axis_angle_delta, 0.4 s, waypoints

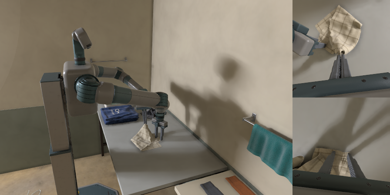R 620 29 14, 0 0 -100, 45 -89 0, 44. L 545 156 104, 0 -28 -96, -90 42 -12, 2. Base. Camera 12 -1212 900, 34 87 -36, 93 -36 2

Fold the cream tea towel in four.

right position: -0.1 0.0 -0.2; rotation: -0.55 -0.55 0.64 0.3; gripper: 3.1
left position: 0.0 0.0 0.0; rotation: -0.01 0.14 -0.99 0.3; gripper: 0.0
base: 0.0 0.0 0.0
